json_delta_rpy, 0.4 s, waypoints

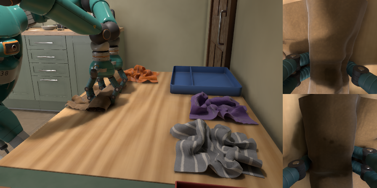R 555 -70 17, -1 0 -100, -100 0 1, 49, tips 0 -33 145, 12 34 147, -12 33 147. L 556 53 17, -1 0 -100, 100 0 -1, 42, tips 0 29 145, 12 -30 146, -12 -31 147. Base. Camera 824 -862 318, -15 93 -32, 99 16 -1

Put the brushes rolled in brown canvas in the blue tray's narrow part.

{"right": {"position": {"x": -1.8, "y": -0.4, "z": 6.2}, "rotation": {"roll": -0.1, "pitch": -9.3, "yaw": 0.1}, "grip": 0.27, "thumb": {"thumb_x": 0.0, "thumb_y": 12.0, "thumb_z": -2.9}, "index": {"index_x": 0.0, "index_y": -8.7, "index_z": -1.3}, "middle": {"middle_x": 0.0, "middle_y": -9.0, "middle_z": -1.3}}, "left": {"position": {"x": -1.7, "y": 0.0, "z": 5.7}, "rotation": {"roll": -0.2, "pitch": -9.7, "yaw": -0.1}, "grip": 0.21, "thumb": {"thumb_x": 0.0, "thumb_y": -11.7, "thumb_z": -3.0}, "index": {"index_x": 0.0, "index_y": 8.0, "index_z": -1.9}, "middle": {"middle_x": 0.0, "middle_y": 8.4, "middle_z": -1.2}}, "base": {"forward": -0.1, "left": 0.0, "turn_left": 0.0}}
